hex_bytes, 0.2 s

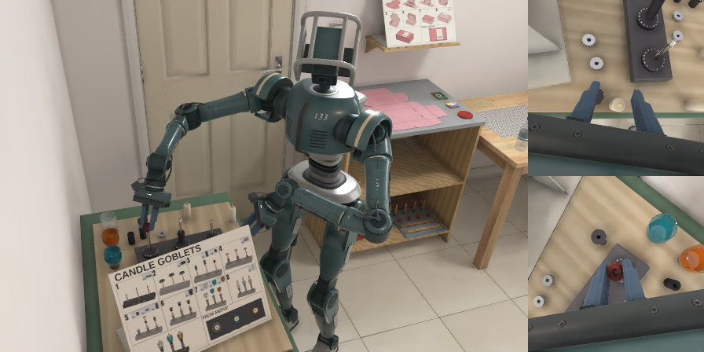R -345 1102 1322, -16 87 -47, -95 0 32, 20. L -23 1129 1338, -60 79 -7, -14 -1 99, 45. Base. Camera 2115, 2 56 83, 100 -3 0

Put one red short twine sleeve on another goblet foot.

7D7800849800800800E6E800800800800800800961800800800
